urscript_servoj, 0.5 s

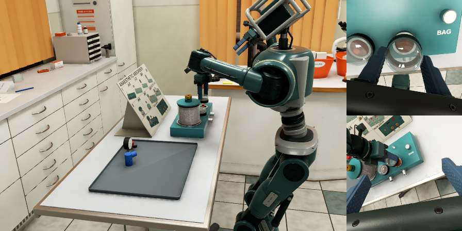R joints 19 68 50 140 -71 107 57, 287 -315 333, 67 32 -67, 4 -92 -39, 110. L joints 103 -10 -101 71 -74 83 69, 422 -129 124, -1 1 -100, -16 -99 -1, 54. Torso joints 425. Base. Camera -91 1487 659, 37 -86 -35, -93 -38 -4
servoj([0.3308, 1.1865, 0.8711, 2.4426, -1.2362, 1.8740, 1.0026]) # right
rq_move(0) # right
servoj([1.7905, -0.1682, -1.7582, 1.2415, -1.2830, 1.4434, 1.2039]) # left
rq_move(131) # left
set_torso([0.425])
set_base([0.000, 0.000, 0.0000])

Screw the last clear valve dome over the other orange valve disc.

servoj([1.7568, -0.1732, -1.7854, 1.2447, -1.3067, 1.4107, 1.2090]) # left
rq_move(154) # left
set_base([0.000, 0.000, -0.0001])
